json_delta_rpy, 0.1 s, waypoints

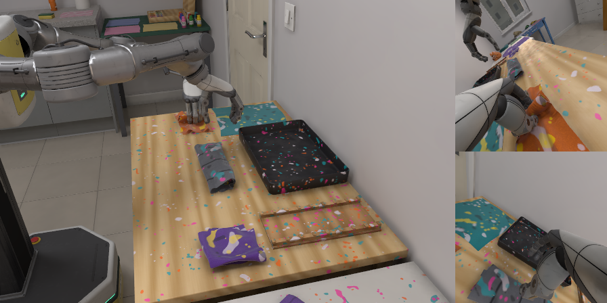R 702 -240 944, -4 7 -100, 100 1 -4, 59, tips 12 13 134, 25 89 136, 6 89 136, -11 89 131. L 645 50 815, -2 -3 -100, -1 100 -3, 4, tips 18 -44 132, 25 -62 134, 6 -67 134, -11 -63 131. Base. Camera 528 -1284 1427, 16 86 -49, 98 -20 -4

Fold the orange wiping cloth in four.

{"right": {"position": {"x": 0.0, "y": -0.9, "z": 0.1}, "rotation": {"roll": 0.1, "pitch": 0.7, "yaw": 0.0}, "thumb": {"thumb_x": 0.3, "thumb_y": -0.3, "thumb_z": 0.0}, "index": {"index_x": 0.0, "index_y": -0.4, "index_z": 0.0}, "middle": {"middle_x": 0.0, "middle_y": -0.2, "middle_z": 0.0}, "ring": {"ring_x": 0.0, "ring_y": -0.3, "ring_z": 0.0}}, "left": {"position": {"x": -0.9, "y": 0.3, "z": -0.8}, "rotation": {"roll": 0.8, "pitch": 0.3, "yaw": 0.3}, "grip": 0.00, "thumb": {"thumb_x": 0.0, "thumb_y": -5.4, "thumb_z": -1.6}, "index": {"index_x": -1.0, "index_y": 4.3, "index_z": -0.8}, "middle": {"middle_x": 0.0, "middle_y": 2.9, "middle_z": 0.3}, "ring": {"ring_x": 0.0, "ring_y": 2.1, "ring_z": 0.0}}, "base": {"forward": 0.0, "left": 0.6, "turn_left": 0.0}}
